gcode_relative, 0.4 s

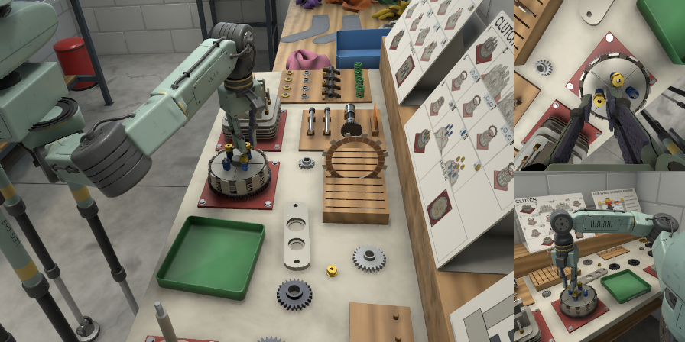R 620 121 119, 0 0 -100, -74 -67 0, 23. Base. Camera 832 -716 691, -18 77 -61, 98 16 -9

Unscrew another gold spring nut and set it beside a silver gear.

G91 G1 X0.0 Y0.0 Z0.0 A0.0 B-0.1 C-30.2 S0.2
